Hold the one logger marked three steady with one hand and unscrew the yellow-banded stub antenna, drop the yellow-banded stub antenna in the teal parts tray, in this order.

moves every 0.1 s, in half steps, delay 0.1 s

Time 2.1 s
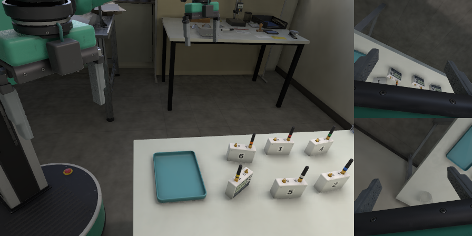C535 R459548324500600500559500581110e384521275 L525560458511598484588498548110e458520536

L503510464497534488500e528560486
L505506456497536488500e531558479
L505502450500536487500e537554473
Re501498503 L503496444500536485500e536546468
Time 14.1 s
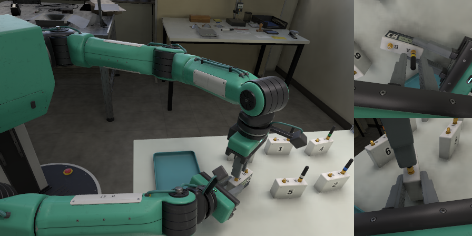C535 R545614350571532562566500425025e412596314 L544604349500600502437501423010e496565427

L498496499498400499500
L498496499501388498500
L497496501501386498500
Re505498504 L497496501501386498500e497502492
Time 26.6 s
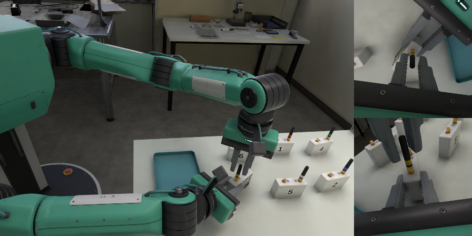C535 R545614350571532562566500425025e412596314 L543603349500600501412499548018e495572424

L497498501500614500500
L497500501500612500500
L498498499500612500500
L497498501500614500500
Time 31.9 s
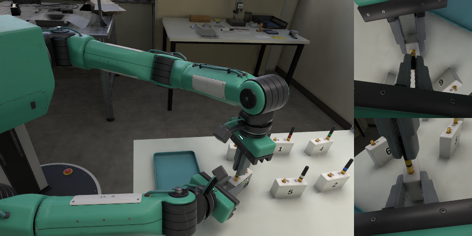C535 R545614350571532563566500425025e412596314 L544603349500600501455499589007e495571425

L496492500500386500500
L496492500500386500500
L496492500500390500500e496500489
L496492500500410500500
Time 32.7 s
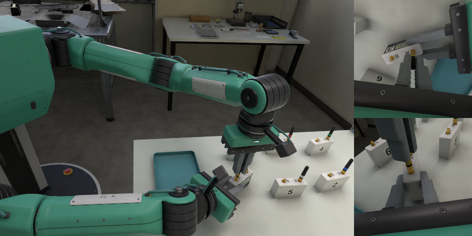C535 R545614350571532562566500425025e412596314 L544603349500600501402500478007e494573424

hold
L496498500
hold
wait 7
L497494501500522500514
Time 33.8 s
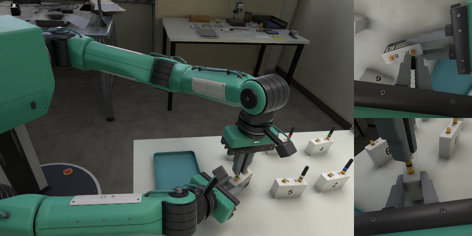C535 R545614350571532562566500425025e412596314 L544603349500600501402500478007e494573424

L497492501500548500511
L496494500500578500500
L496498500500600500500
L498498499500612500500
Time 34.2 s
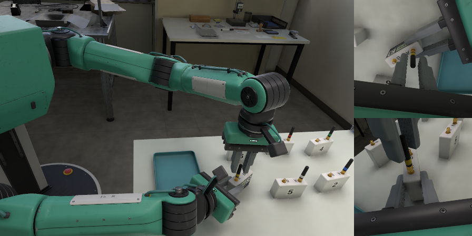C535 R545614350571532562566500425025e412596314 L544602349500600501400500509018e495573424

L498498499500614500500e498486499
L496498500500612500500
L497498503500612500500
L497500501500614500500
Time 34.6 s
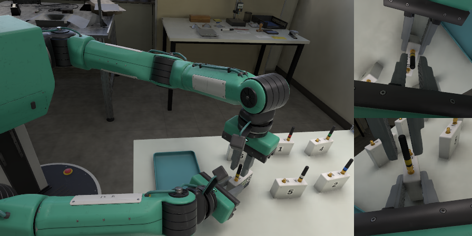C535 R545614350571532562566500425025e412596314 L543603349500600501438499578018e495571425

L498498499500614500500
L498498499500612500500e499488493
L496498500500612500500
L497498501500612500500
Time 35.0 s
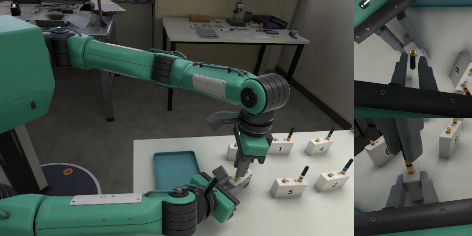C535 R545614350571532562566500425025e412596314 L544603349500600501515499599018e495570425

L496498500502614501500
L496498498502614501500
L496498500500614500500e501492494
L497500501500612500500
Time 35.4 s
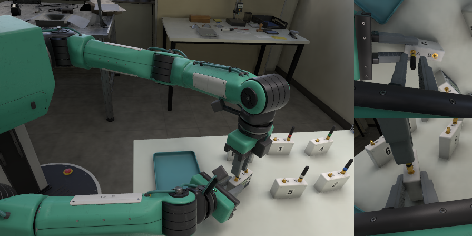C535 R545614350571532562566500425025e412596314 L544603349499600502582500557018e495569425

L497498501500612500500
L496500498500614500500
Re506498507 L498498499500614500500e498492495
L497498501500612500500
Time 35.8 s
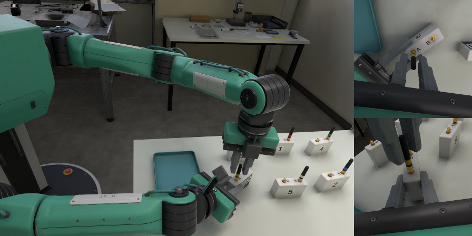C535 R545614350571532562566500425025e412596314 L543603349500600502598501479018e495568426

L497496501500612500500
L496498500500614500500
L497498501500614500500
L497498501500614500500e499492493
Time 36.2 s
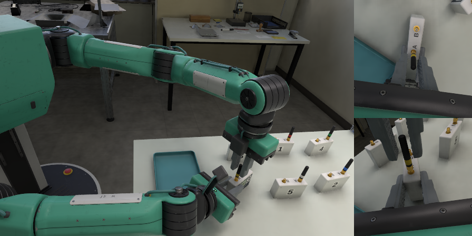C535 R545614350571532562566500425025e412596314 L544603349500600502552501415018e495567426

L497498501500612500500
L498498499500612500500
L496498498500610500500
L496498498500590500500
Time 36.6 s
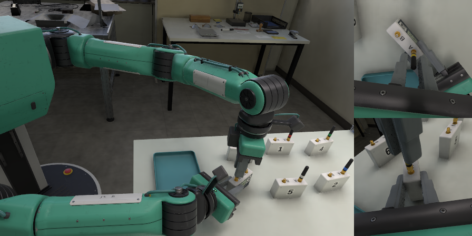C535 R545614350571532562566500425025e412596314 L544603349500600502474502404018e495566427

L497498501500566500500e498494495
L497498501500536500500
hold
L496498500500502500500
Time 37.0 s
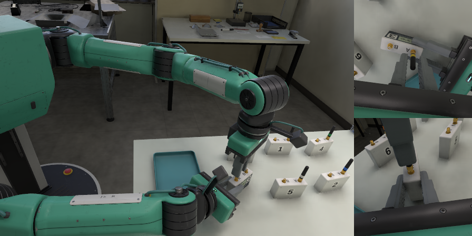C535 R545614350571532562566500425025e412596314 L544603349500600502430501428018e496565427

hold
L497498501500496500482
L497498501500476500500
L497498501500452500500
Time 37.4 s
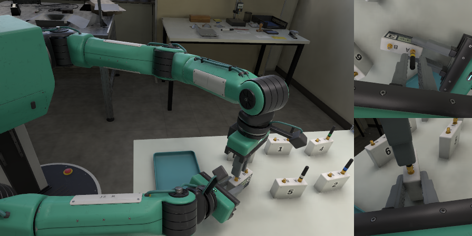C535 R545614350571532562566500425025e412596314 L544603349500600502430501428008e496565427

L498498499500424500500
L497498501500400500500
L497498501501390498500e496502494
L497498501501388498500
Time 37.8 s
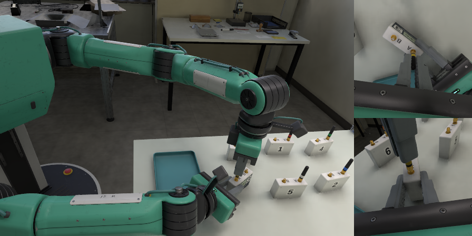C535 R545614350571532562566500425025e412596314 L544603349499600501474501403007e495566427

L497498501501386498500
L497498501500386500500
L497498501500388500500e497500492
L497498501501388498500
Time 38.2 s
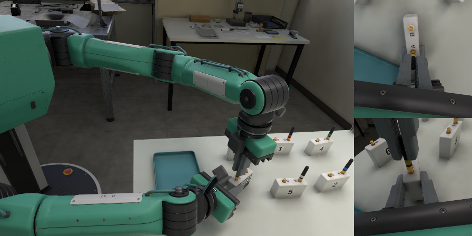C535 R545614350571532562566500425025e412596314 L544603349500600501552501415007e495567427

L497498501501386498500
L497498501501386498500
L497498501500386500500
L497498501500388500500e499502488
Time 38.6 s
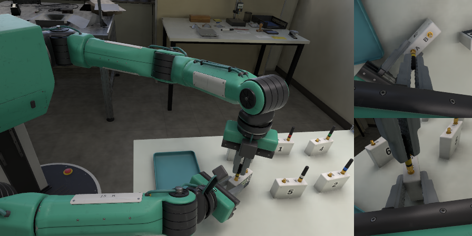C535 R545614350571532562566500425025e412595314 L544603349500600501598500480007e495568427

L496498500500388500500
L496498500501388498500
L496498500500386500500
Re504498506 L496498500500386500500e496502489
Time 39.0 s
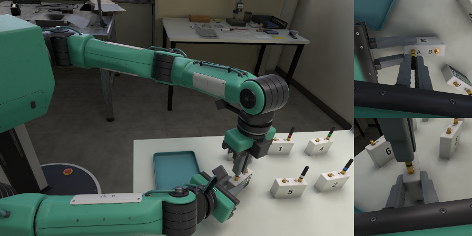C535 R545614351571532563566500425025e412596314 L544603349501600501582499557007e495569426

L496498500500388500500
L496496500500388500500
L496496500500388500500
L496496500500386500500
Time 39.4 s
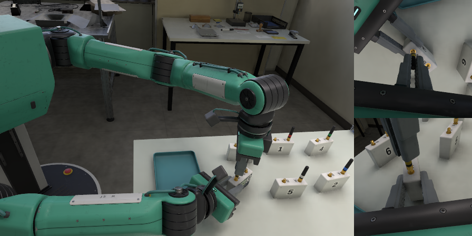C535 R545614350571532563566500425025e412596314 L544603349500600501515499599007e495570426

L496494500500386500500e497500488
L496494500500388500500
L496494500500388500500
L496492500500388500500
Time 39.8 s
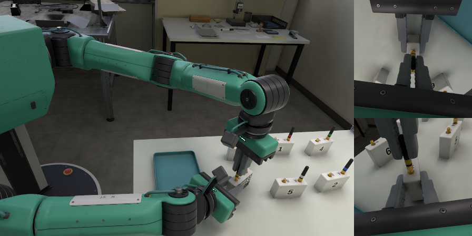C535 R545614350571532563566500425025e412596313 L544603349500600502438499578007e495571425

L496492500500386500500e495500491
L496492500501390498500
L497492501501410498500
L497494501500434500500
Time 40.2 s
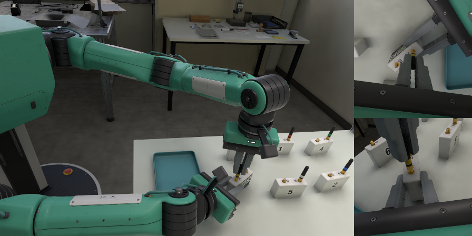C535 R545614350571532563566500425025e412596313 L544603349500600502400500509007e495572424

L497494501500464500500
hold
L496492500
hold
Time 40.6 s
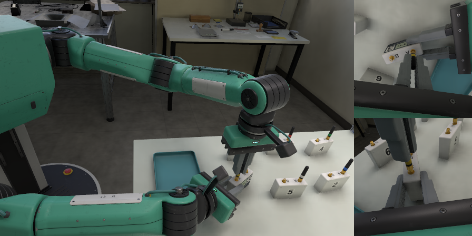C535 R545614350571532562566500425025e412596314 L544603349500600501402500479007e494573424

L497498501500500500500
hold
hold
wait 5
L496496500500504500515
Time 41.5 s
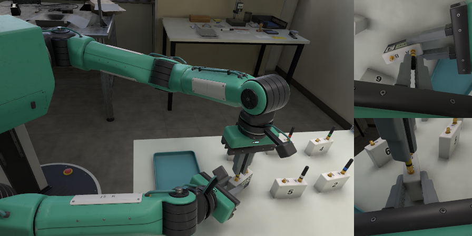C535 R545614350571532562566500425025e412596314 L544603349499600501402500479007e494574424

L496494500501522498511
L496492500501546498500
L497494501500576500500
L497498501502600501500
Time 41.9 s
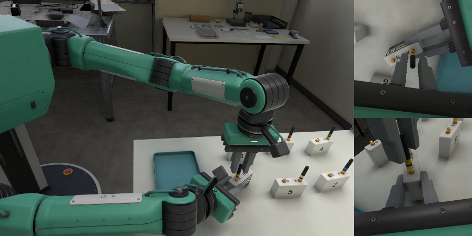C535 R545614350571532562566500425025e412596314 L544602349500600501400500501018e494573424

L498498499502610501500
L496498498500612500500e501484498
L496498500500614500500
L497498503500614500500
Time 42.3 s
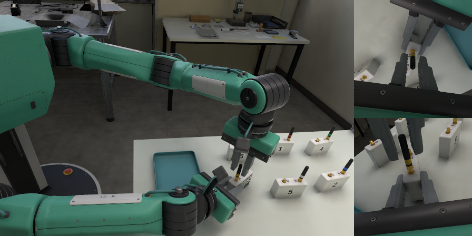C535 R545614350571532562566500425025e412596314 L544603349500600502430499572018e495571424

L498500499499612502500
L498498499502612501500
L496498500502612501500
Re503500508 L496498500500614500500e499490497
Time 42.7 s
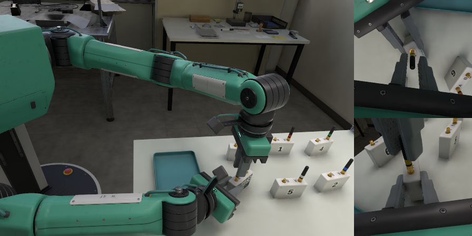C535 R545614350571532562566500425025e412595314 L544603349500600502505498600018e495570425

L497498501500614500500
L497498501500612500500
L496498498500612500500
L496498498502612501500
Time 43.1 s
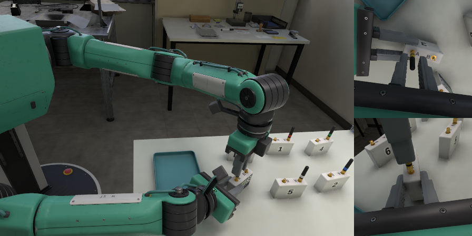C535 R545614350571532562566500425025e412596314 L544603349500600501576499565018e495569426

L496498498502614501500e499490493
L496500500500614500500
L497498501500612500500
L497500501500612500500
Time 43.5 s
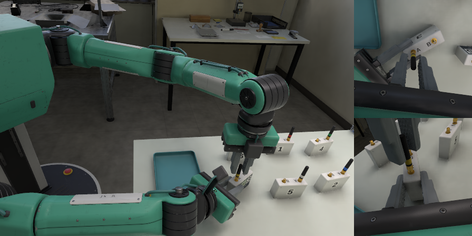C535 R545614350571532562566500425025e412595314 L544603349500600501599500489018e495567426

L496498498500612500500
Re506500507 L497498501500614500500e498490495
L497498501502614501500
L497496501500612500500
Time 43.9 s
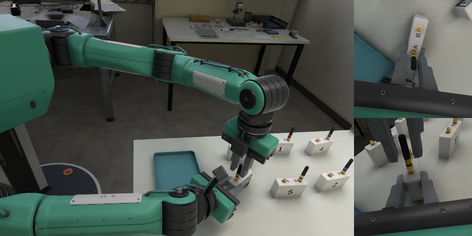C535 R545614350571532562566500425025e412595314 L544603349500600501560501420018e495567427

L496498498500612500500
L497498501500612500500
L497500501500614500500e498494495
L497498501500610500500
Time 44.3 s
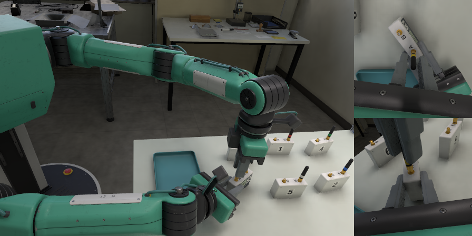C535 R545614350571532562566500425025e412595314 L544603349500600501484501401018e495566427

L498498499500590500500
L498496499500566500500
L497498501500536500500
hold
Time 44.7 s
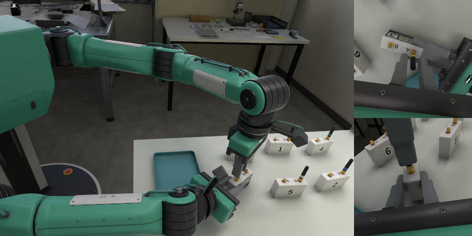C535 R545614350571532562566500425025e412596314 L544603349500600501432501427018e495565427

hold
hold
L496498498500476500482
L496498498500450500500
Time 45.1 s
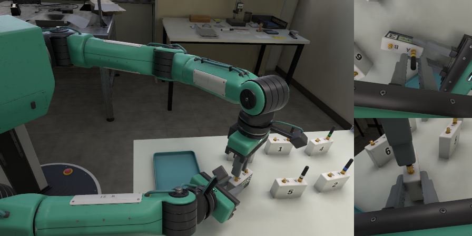C535 R545614350571532562566500425025e412596314 L544603349500600501431501427018e496565427

L496498500501422498500e498502490
L497498501501402498500
L497498501500390500500
L497498501500386500500e497498492
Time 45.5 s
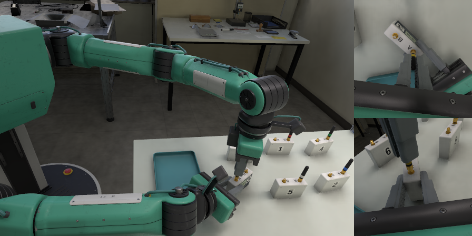C535 R545614350571532562566500425025e412596314 L544603349500600502484502401007e495566427

L497498501501386498500
L497498501501388498500
L497498501501388498500
L497496501503386499500
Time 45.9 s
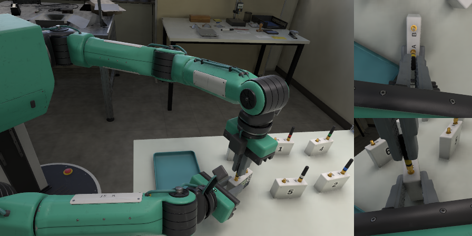C535 R545614350571532562566500425025e412595314 L544603349500600501561501421007e496566427

L497496501502386501500
L497496501500388500500e498502490
L496496500501388498500
L495496502503386499500
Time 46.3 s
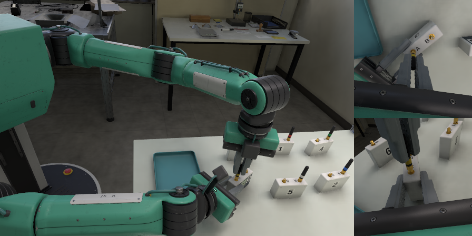C535 R545614351571532563566500425025e412595314 L544603349499600501600501490007e495568426

L496496500502386501500
L496496500500388500500e498502490
L496496500500388500500
L496496500500386500500
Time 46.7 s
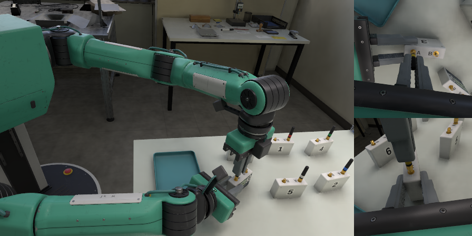C535 R545614350571532563566500425025e412595314 L544603349500600501575499566007e495569426

L496496500502386501500
L496496500500388500500e498500490
L495496502500388500500
L495494502500388500500
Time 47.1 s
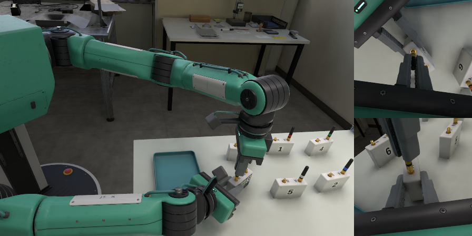C535 R545614350571532563566500425025e412596313 L544603349500600501504499600007e495570425

L496494500500386500500
L496494500500386500500
L496492500500388500500e496500489
L496492500500388500500
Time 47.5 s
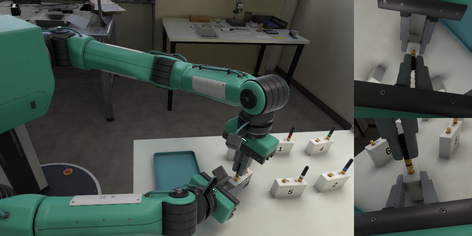C535 R545614350571532563566500425025e412596313 L544603349500600501430499571007e495572425

L496492500500386500500
L496492500500390500500
L496492500500410500500
L496492500500434500500
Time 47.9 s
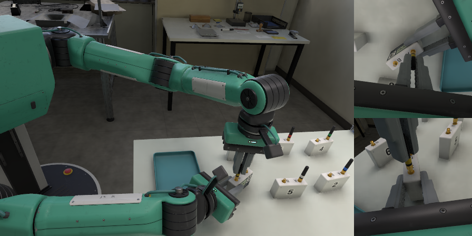C535 R545614350571532563566500425025e412596313 L544603349500600501400500500007e494573424

L496492500500464500500
hold
hold
hold
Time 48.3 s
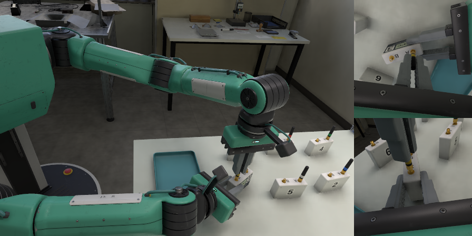C535 R545614350571532563566500425025e412596313 L544603349500600501403500478007e494574424

L497498501500500500500
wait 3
L496498500
hold
hold
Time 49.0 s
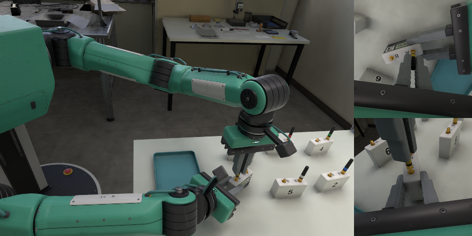C535 R545614350571532562566500425025e412596314 L544603349500600501403500478007e494574424

hold
hold
L497494501500522500515
L497492501500550500511
L497492501500578500500
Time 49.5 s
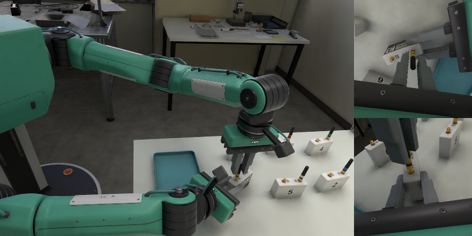C535 R545614350571532562566500425025e412596314 L544603349500600501401500488021e494574424

L496496498500600500500
L496498498500610500500
L497498501500612500500e501486498
L497498501500614500500
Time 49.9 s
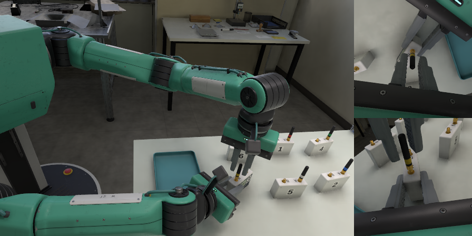C535 R545614350571532562566500425025e412596314 L543603349500600501417499556018e494573424

L497498501500614500500
L496498500500612500500
L497498501500612500500
L498498499502614501500e496486494
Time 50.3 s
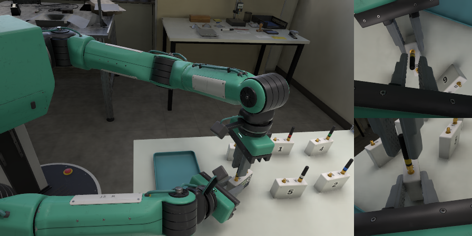C535 R545614350571532562566500425025e412596314 L543602349500600501484499599018e495571425

L498500499502614501500
L498498499500612500500
L497498501499612502500
L497498501500614500500
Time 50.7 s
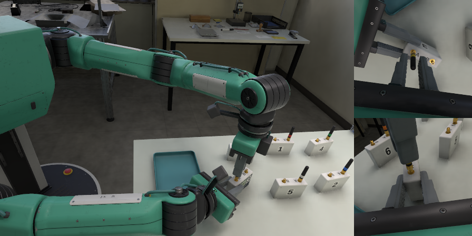C535 R545614350571532562566500425025e412596313 L544603349499600501561499579018e495569425

L496498500500614500500e500490496
L496498500500612500500
L497496501500612500500
L498500499500614500500
